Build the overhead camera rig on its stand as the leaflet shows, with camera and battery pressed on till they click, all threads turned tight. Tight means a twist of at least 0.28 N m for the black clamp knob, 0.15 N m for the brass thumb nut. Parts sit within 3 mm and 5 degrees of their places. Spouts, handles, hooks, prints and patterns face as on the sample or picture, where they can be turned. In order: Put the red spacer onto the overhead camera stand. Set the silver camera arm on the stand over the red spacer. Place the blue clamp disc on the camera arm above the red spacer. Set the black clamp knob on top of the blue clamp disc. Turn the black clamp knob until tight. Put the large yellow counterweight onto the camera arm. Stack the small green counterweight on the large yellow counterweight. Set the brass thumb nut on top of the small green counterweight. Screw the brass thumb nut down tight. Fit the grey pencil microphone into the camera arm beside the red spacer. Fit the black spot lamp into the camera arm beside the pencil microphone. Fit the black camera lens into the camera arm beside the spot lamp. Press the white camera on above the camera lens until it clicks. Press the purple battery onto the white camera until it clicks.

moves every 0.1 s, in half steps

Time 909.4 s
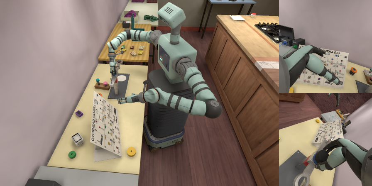C544 R447687503500600501499501400047t513509605i518569605m503568605e473648593 L479667409454557568584502555081t513510603i518411604m503411605e588643366

R502496502498394500500
R502496502498394500500t500503500i500497500m500497500
R502496502500394500500t500505500i500495500m500495500
R502498502502402502500
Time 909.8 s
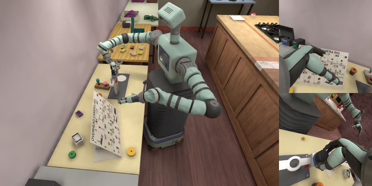C544 R447686504501600499572499430042t513511605i518566605m503566605e467650578 L479667409454557568583502555081t513510603i518411604m503411605e588643366

R502498502500440502500t500504500i500495500m500495500
R502496502t500504500i500495500m500495500
R503496504502496502500t499499500i500495500m500495500
R503498504502506502500t500507499i499495499m500498499
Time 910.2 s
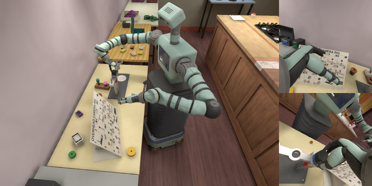C544 R447686503500600499588500452037t513513605i518563606m503562605e465649572 L479667409454557568584502555081t513510603i518411604m503411605e588643366

R503498504502536500500t501524494i499486496m501494498
R501498504500566500500t504539486i499477492m501489496
R502496502498580500500t505542482i499474490m501486495
R502496502500584500500t506542482i499472490m500484495
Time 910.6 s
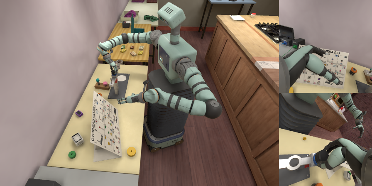C544 R447687503500600500561500420033t512516604i518561605m504562605e468650581 L479667409454557568584502555081t513510603i518411604m503411605e588643366

R502496502500584500500
R504496501498584500500
R504496501498584500500t509541482
R502496502500578500500
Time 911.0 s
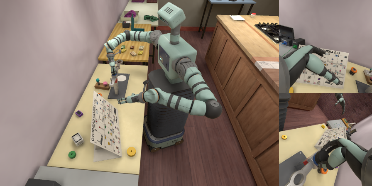C544 R447687503500600500501500400032t508516604i524559605m504561605e473648593 L479667409454557568584502555081t513510603i518411604m503411605e588643366

R504496501498548500500t512542481m500484494
R504496501498518500500
Rt513542481
hold
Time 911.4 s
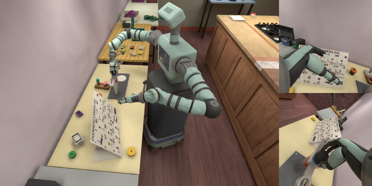C544 R446687503500600499479499402032t509516604i524559605m504562605e474646595 L479667409454557568584502555081t513510603i518411604m503411605e588643366

R504496501500504500500t514542481i493473489
R504496501502524500500
R504496501502540500500
R504496501500530500500
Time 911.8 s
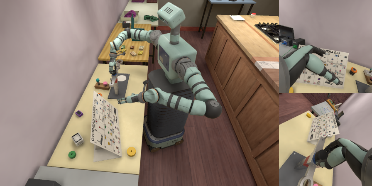C544 R446687503500600500464500407032t518516605i515561605m502559605e475645596 L479667409454557568584502555081t513510603i518411604m503411605e588643366

Rt504541481i502472489m502487495
hold
Rt500540481i503471489
R508494499t498531489i503477493m502491496
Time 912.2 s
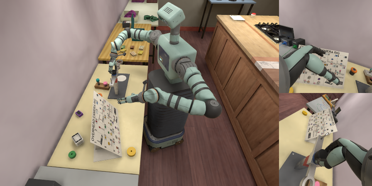C544 R446687503500600500459500409031t521517604i515562605m502559605e475644596 L479667410454557568584502555081t513510603i518411604m503411605e588643366

R508494499500494500500t499511498i500492499m501497499
R510496499500488500500t501500500i495500500m499500500
R508496499500486500500t501499500i498501500m499500500
R506496499500486500500t501498500i499501500m500501500
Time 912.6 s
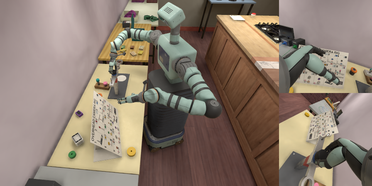C544 R446686503500600500465500406035t520515605i514564606m501561605e475645596 L479667410454557568584502555081t513510603i518411604m503411605e588643366

R506496499500486500500t501498499i499501499m501502499
R504496501500478500500t500494499i500505499m501505499
R503498504502446500500t496490500i501511500m501511500
R503500504502412500500t494492500i503511500m501513500
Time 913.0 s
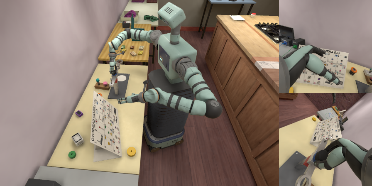C544 R447686503500600501488501401046t520510604i513570605m502567605e474646594 L479667409454557568584502555081t513510603i518411604m503411605e588643366

R500498502500396500500t494496500i504505500m502507500
R500496502498392500500t495506500i504498500m502496500
R500496500498390500500t497508500i502495500m501495500
R502498500500398500500i501494500m500495500
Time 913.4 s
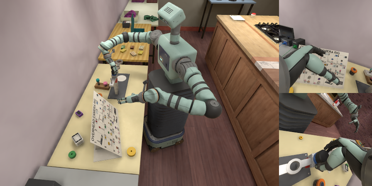C544 R446686504500600499564499423049t513510604i518573605m503570605e468649581 L479667409454557568583502555081t513510603i518411604m503411605e588643366

R502496502502438502500t500505500i500495500m500495500
R502496502502478502500t500504500i500495500
Ri500495500m500495500
Rt500498500i500495500m500495500
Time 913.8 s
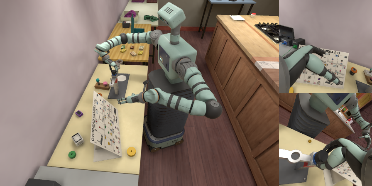C544 R447686503500600500583500444040t512513604i518567605m503565605e465648574 L479667409454557568584502555081t513510603i518411604m503411605e588643366

Rt500498500i500495500m500495500
Ri500495500m500501500
Rt501507500m500498500
R501498504500506500500t502524495i500487497m500493498
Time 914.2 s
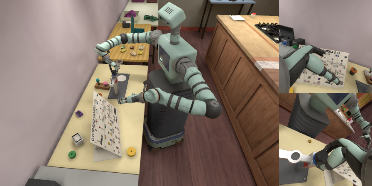C544 R447686503500600500583500444038t512512604i518563605m503564605e465648574 L479667409454557568584502555081t513510603i518411604m503411605e588643366

R501498504500536500500t503531491i499481495m500489497
R502498502500560500500t502525493i499484495m500491497
R504496503498544500500t503527492i499481495m501490497
Rt504530490i499480494m501489497
